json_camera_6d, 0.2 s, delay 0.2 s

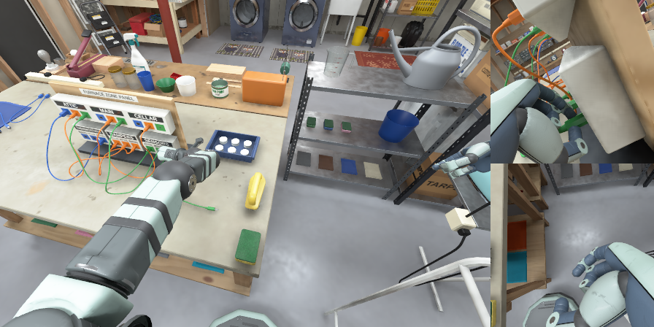R 397 11 428, -81 43 40, 47 8 88, 20, tips 14 17 90, 14 62 91, 5 37 63, -8 34 55. L -317 -30 838, -34 20 92, 90 34 26, 0, tips 11 -29 89, 15 -47 91, 6 -38 53, -8 -36 47. Base. Head 10 49. Camera 678, 0 -66 -75
{"right": {"position": [0.397, 0.011, 0.428], "rotation": [-0.341, -0.901, 0.270, 0.471, 0.084, 0.878], "gripper": 0.020, "thumb": [0.014, 0.017, 0.090], "index": [0.014, 0.062, 0.091], "middle": [0.005, 0.037, 0.063], "ring": [-0.008, 0.034, 0.055]}, "left": {"position": [-0.317, -0.030, 0.838], "rotation": [0.263, -0.918, 0.296, 0.902, 0.343, 0.261], "gripper": 0.000, "thumb": [0.011, -0.029, 0.089], "index": [0.015, -0.047, 0.091], "middle": [0.006, -0.038, 0.053], "ring": [-0.008, -0.036, 0.047]}, "base": [0.000, 0.000, 0.000], "head": [0.168, 0.851]}

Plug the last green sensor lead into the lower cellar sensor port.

{"right": {"position": [0.398, 0.010, 0.431], "rotation": [-0.340, -0.900, 0.271, 0.471, 0.086, 0.878], "gripper": 0.020, "thumb": [0.014, 0.017, 0.090], "index": [0.014, 0.062, 0.091], "middle": [0.005, 0.037, 0.063], "ring": [-0.008, 0.034, 0.055]}, "left": {"position": [-0.314, -0.032, 0.839], "rotation": [0.271, -0.917, 0.292, 0.902, 0.348, 0.256], "gripper": 0.000, "thumb": [0.018, -0.050, 0.076], "index": [0.020, -0.026, 0.076], "middle": [0.006, -0.038, 0.053], "ring": [-0.008, -0.036, 0.047]}, "base": [0.000, 0.000, -0.001], "head": [0.167, 0.851]}
